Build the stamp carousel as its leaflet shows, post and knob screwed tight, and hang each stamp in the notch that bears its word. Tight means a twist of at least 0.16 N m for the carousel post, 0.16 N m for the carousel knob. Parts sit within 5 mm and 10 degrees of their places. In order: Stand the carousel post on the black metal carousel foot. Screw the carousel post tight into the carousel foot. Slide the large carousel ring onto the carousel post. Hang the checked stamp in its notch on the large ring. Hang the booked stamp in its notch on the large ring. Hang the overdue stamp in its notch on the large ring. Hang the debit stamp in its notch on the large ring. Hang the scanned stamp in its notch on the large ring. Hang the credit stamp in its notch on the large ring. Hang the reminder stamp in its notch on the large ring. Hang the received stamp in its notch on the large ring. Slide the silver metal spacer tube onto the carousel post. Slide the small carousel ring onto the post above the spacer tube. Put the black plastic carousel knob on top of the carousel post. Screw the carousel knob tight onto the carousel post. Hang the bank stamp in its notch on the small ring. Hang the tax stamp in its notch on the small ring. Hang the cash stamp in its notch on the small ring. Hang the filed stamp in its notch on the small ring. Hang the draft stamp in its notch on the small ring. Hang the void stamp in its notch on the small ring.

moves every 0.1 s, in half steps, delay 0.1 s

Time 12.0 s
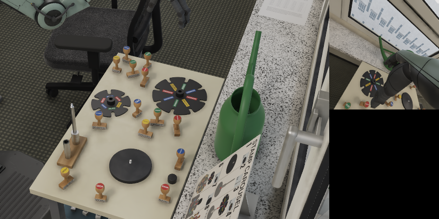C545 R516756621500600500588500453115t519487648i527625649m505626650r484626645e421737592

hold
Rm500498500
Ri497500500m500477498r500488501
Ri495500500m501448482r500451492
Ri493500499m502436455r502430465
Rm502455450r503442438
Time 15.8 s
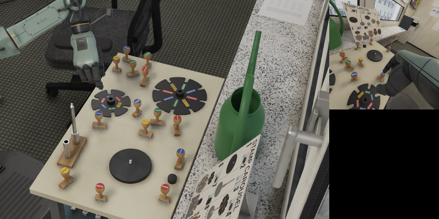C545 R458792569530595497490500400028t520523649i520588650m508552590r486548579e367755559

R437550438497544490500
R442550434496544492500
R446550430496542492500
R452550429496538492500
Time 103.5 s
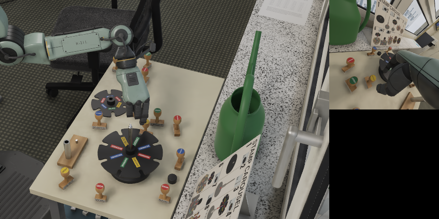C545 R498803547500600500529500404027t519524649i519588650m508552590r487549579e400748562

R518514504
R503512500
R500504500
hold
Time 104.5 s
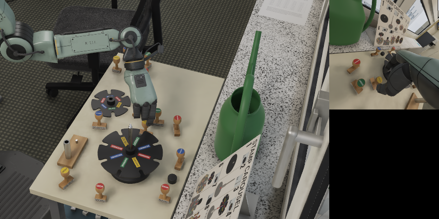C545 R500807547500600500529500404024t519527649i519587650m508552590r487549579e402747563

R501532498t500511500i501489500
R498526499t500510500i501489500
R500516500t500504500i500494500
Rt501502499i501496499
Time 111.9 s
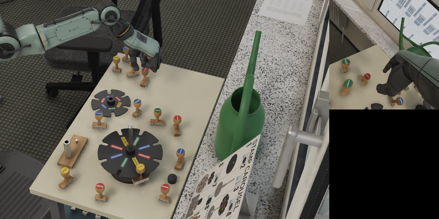C545 R498802608500600499600500493027t519524649i520588650m508552589r487548580e390750570

R499514530
R500514510500498500500
R499510502
hold
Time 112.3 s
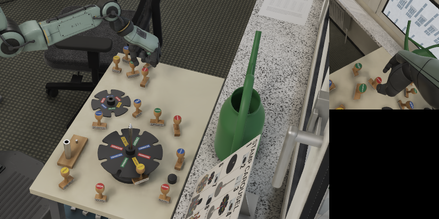C545 R498805614500600499600500495027t519524649i520588650m508552589r487548580e391750572

hold
hold
hold
R501508498t500503500i500496500
R501520498t500507500i500492500
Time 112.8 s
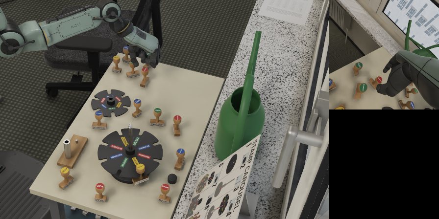C545 R498806614500600500600500495027t519524649i520588650m508552589r487548580e391750571

R501528498t500510500i500490500
R500532497t500511500i501489500
R500524500t500510500i501494500
R500514500500502500500t500503500i501494500
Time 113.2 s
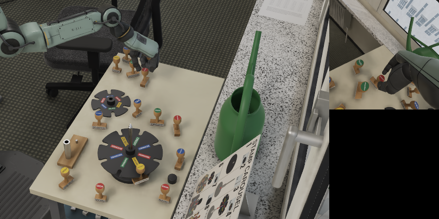C545 R498812613500600500600500495010t519535649i521577651m508552589r487548580e391750571

R500506500t501500499i501495499
Rt501504498i501491497m500500498r500501497
R500492500t501509497i501490496m500500496r500500496
R497478498i501492498
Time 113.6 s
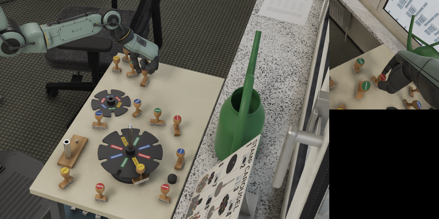C545 R498813613500600500600500494010t519534649i521574650m508552588r487549578e391750572

R490466484t501511497m500500496r500500497
R480464467m500500496r500500497
R472470442t501509498i501491497m500500496r500500497
R466478417502500501500m500500496r500501497
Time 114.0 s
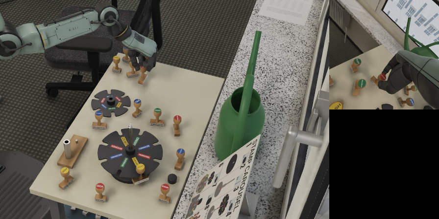C545 R495806608500600500600500494009t519536648i521575650m508552583r487549574e385752567

R462486406m500500496r500501497
R461492404
R463496402m500501497r500501497
R464498403
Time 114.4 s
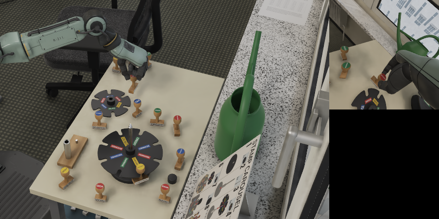C545 R486803588500600501600500494009t519535648i521575650m508553578r487550571e372754559

R466500404
R464500406t502509498m500501499r500501498
R463502405
R463502405
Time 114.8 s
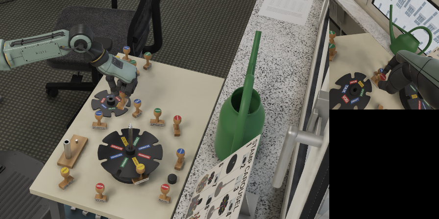C545 R478803566500600501600500494010t520535648i521575650m508554576r487551568e361755557

R466502404497502500500
R466502404
R464504403
R464504406
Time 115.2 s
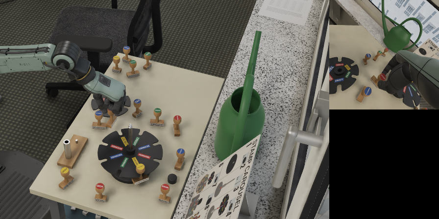C545 R470803545500600501600500493010t520535648i521575650m508554576r487551567e355754559

R466502410
R470502418
R478502440
R489500466
